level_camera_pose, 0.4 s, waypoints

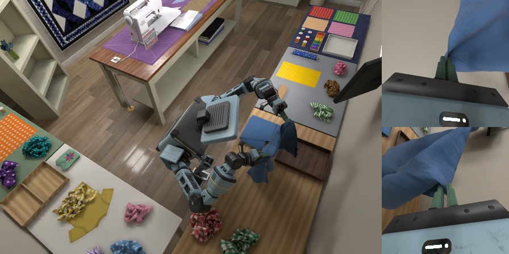R 325 1065 523, 90 34 27, 34 -94 5, 9. L 455 992 690, 34 14 -93, 23 95 23, 3. Base. Camera 1576, -6 82 56, 100 8 0
R581766381590534527534406505009 L614748422534514407523595523003 B500500500

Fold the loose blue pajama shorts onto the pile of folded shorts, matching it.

R581767380590534527534406505006 L614747422535513407528593524000
